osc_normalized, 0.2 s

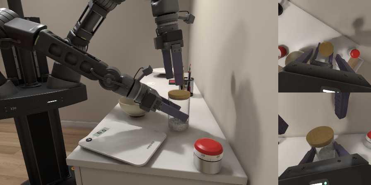R 598 404 57, 43 75 -50, 87 -50 0, 71. L 583 387 177, 7 13 -99, 89 -46 0, 92. Camera 975 -8 282, -81 53 -27, 56 83 -4

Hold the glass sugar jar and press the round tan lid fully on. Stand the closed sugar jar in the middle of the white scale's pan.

[-0.001, 0.000, 0.101, 0.000, 0.000, 0.000, -0.12, -0.169, -0.151, 0.158, -0.006, -0.005, -0.168, -0.67]
